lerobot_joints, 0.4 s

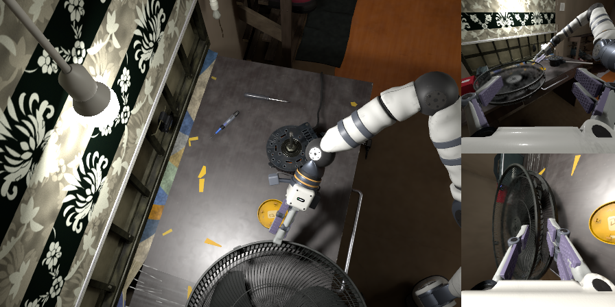R joints 30 130 144 109 23 -29 152, 446 -422 135, 72 37 -58, -33 -56 -76, 34. L joints 159 88 59 138 -11 -32 107, 318 101 270, 19 -98 -7, -98 -19 -10, 120. Torso joints 366. Camera 543 -195 1262, -8 -39 -92, -87 48 -13
{"right_j1.pos": 29.6, "right_j2.pos": 130.0, "right_j3.pos": 143.7, "right_j4.pos": 109.1, "right_j5.pos": 23.1, "right_j6.pos": -28.6, "right_j7.pos": 151.8, "right_grip.pos": 28, "left_j1.pos": 158.8, "left_j2.pos": 88.4, "left_j3.pos": 58.6, "left_j4.pos": 137.6, "left_j5.pos": -10.8, "left_j6.pos": -31.6, "left_j7.pos": 106.8, "left_grip.pos": 100, "t1.pos": 366.1}

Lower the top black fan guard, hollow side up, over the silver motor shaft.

{"right_j1.pos": 6.2, "right_j2.pos": 142.3, "right_j3.pos": 146.9, "right_j4.pos": 107.0, "right_j5.pos": 63.4, "right_j6.pos": -37.9, "right_j7.pos": 121.3, "right_grip.pos": 28, "left_j1.pos": 158.7, "left_j2.pos": 88.4, "left_j3.pos": 58.5, "left_j4.pos": 137.6, "left_j5.pos": -10.7, "left_j6.pos": -31.6, "left_j7.pos": 106.5, "left_grip.pos": 100, "t1.pos": 367.0}
